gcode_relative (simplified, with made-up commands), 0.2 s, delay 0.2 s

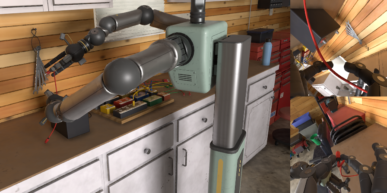R 527 389 375, 37 80 -47, 80 -54 -28, 5, tips 0 -13 145, 23 79 145, 0 10 147, -23 84 143. L 521 387 236, 70 -70 -17, 53 35 77, 20, tips 0 20 129, 23 -99 132, 0 -18 131, -23 -102 129. Base. Camera -381 1207 658, 47 -82 -33, -87 -50 -2

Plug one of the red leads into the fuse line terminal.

T1 G91 G1 X-4.0 Y22.5 Z26.3 A5.1 B-0.6 C4.2 S0.0
T1 M100 (thumb) 0.0 2.0 -2.0
T1 M100 (middle) 0.0 -2.0 -3.0
T2 G91 G1 X0.0 Y0.0 Z0.0 A0.0 B0.0 C0.0 S20.2
